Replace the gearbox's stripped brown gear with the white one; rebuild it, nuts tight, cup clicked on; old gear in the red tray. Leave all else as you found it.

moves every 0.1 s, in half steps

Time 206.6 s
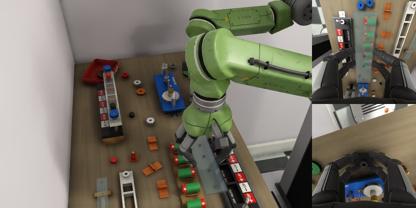C541 R527667447500600500492500400024t519480647i518520647m482521646r482480647e601600467 L520636359500600500401500483038t518527646i518473646m482473646r482527646e595589366

Rt500510496i500484494m500485495r500516494
R502494500r500514495
R502484500
R498464502500518500500
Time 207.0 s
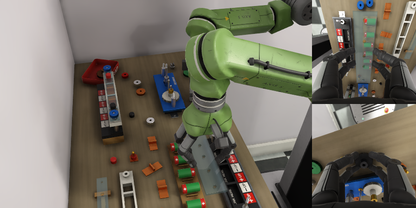C541 R527666447500600500492500400021t519481646i518519646m482519646r482481646e601600467 L520636359500600500401500483038t518527646i518473646m482473646r482527646e595589366

R490438503500546500500
R473418507502574500500
R449408511502594500500
R427414517500606500500
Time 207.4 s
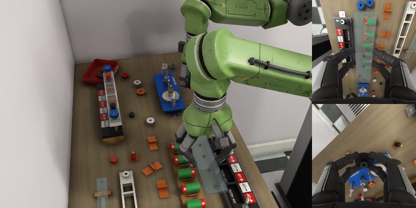C541 R522651448500600500448500414021t519481646i518519646m482519646r482481646e596600466 L520635359500600500401500483038t518527646i518473646m482473646r482527646e595589366

R411434519500608500500
R417464518500602500500
R437494514500588500500
R465514509500562500500
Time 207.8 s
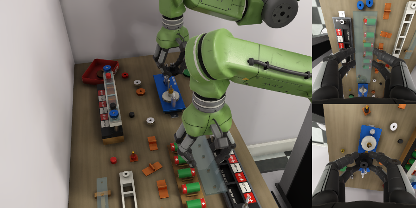C541 R505643452500600500405500469021t519481646i518519646m482519646r482481646e579599463 L520636359500600500401500483038t518527646i518473646m482473646r482527646e595589366

R486522505500530500500
R500518500
R504508500
R502500500500500502500
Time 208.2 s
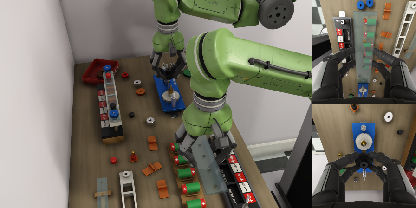C541 R503647452500600500402500482021t519481646i518519646m482519646r482481646e578600463 L520635359500600500401500483038t518527646i518473646m482473646r482527646e595589366

hold
hold
hold
R502498500
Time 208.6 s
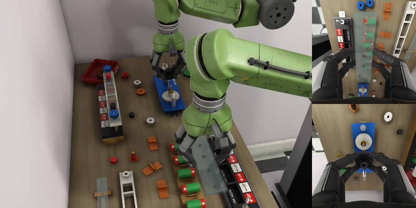C541 R503647452500600500402500483021t519481646i518519646m482519646r482481646e578600463 L520636359500600500401500483038t518527646i518473646m482473646r482527646e595589366

hold
hold
R502502500
R504508500
R502512500
